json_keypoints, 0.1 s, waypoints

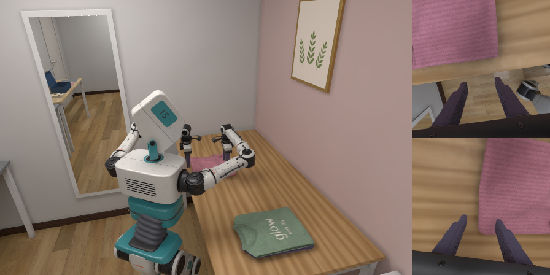R 555 -232 141, 12 6 -99, 86 49 14, 59. L 467 11 139, 12 7 -99, -84 -52 -14, 57. Base. Camera -905 -691 1050, 84 34 -43, 37 -93 -3
{"right": {"points": [540.4, -239.1, 259.9, 521.4, -251.4, 135.6, 589.2, -212.4, 146.5]}, "left": {"points": [452.2, 2.9, 258.1, 434.8, -8.9, 133.9, 499.1, 31.2, 144.6]}, "base": [0.0, 0.0, 0.000]}

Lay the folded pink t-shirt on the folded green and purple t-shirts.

{"right": {"points": [585.8, -273.0, 234.0, 572.2, -282.7, 108.8, 636.5, -239.3, 123.3]}, "left": {"points": [454.8, -60.1, 233.0, 438.2, -72.2, 108.7, 502.3, -31.9, 119.8]}, "base": [0.0, 0.0, 0.001]}
